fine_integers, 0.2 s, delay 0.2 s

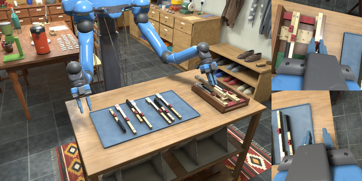R 653 -395 128, 61 1 -79, 2 -100 0, 34. L 744 364 129, 61 -1 -79, -2 -100 0, 13. Base. Camera 1559 -523 775, -78 35 -52, 43 90 -2
65293,-39458,12791,-29638,-276,-10119,3444,74392,36422,12857,29718,-268,10088,1268,0,0,0

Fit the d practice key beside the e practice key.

65287,-39464,12792,-29640,-273,-10117,3444,75850,45379,12132,29706,-281,10118,10,0,4,4
